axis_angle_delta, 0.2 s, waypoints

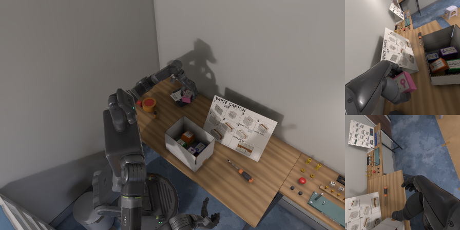R 332 -431 1133, 59 72 -36, 37 -64 -67, 76, tips 15 1 125, 21 92 125, 4 92 125, -12 93 122, -28 93 108. L 416 295 1079, -12 -7 -99, -83 55 7, 50, tips 14 -13 124, 21 -78 126, 4 -79 125, -13 -79 122, -28 -77 110. Base. Camera 113 -756 2273, 11 61 -78, 97 -22 -3

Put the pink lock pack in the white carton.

right position: 0.0 -0.1 0.0; rotation: 0.97 -0.08 0.25 0.1; gripper: 7.6; thumb: 0.0 0.1 0.0; index: 0.0 0.0 0.0; middle: 0.0 0.0 0.0; ring: 0.0 0.0 0.0; little: 0.0 0.1 0.0
left position: -0.3 -17.7 -2.2; rotation: 0.24 -0.06 -0.97 19.9; gripper: 3.5; thumb: 0.1 -1.9 -0.3; index: 0.0 1.0 -0.1; middle: 0.0 0.5 -0.1; ring: 0.0 0.3 0.0; little: 0.0 0.1 0.0
base: 0.0 0.0 0.0
